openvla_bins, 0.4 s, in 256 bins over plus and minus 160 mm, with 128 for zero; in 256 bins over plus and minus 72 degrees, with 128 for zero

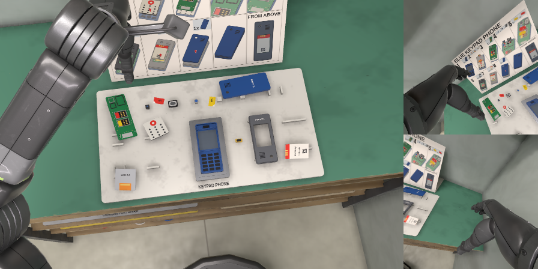R 442 -13 672, -22 24 94, 8 -96 27, 96, tips 15 -12 123, 21 106 124, 4 106 125, -13 107 122, -28 104 102. L -127 -150 669, 0 30 95, 13 94 -30, 96, tips 15 12 123, 21 -106 124, 4 -106 125, -13 -107 122, -28 -104 102. Base. Camera 892, -1 -30 -95

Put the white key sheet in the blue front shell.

120 126 179 126 118 125 255 128 128 128 128 128 128 128 128 128 128 128 128 128 128 128 128 128 128 128 128 128 255 128 128 128 128 128 128 128 128 128 128 128 128 128 128 128 128 128 128
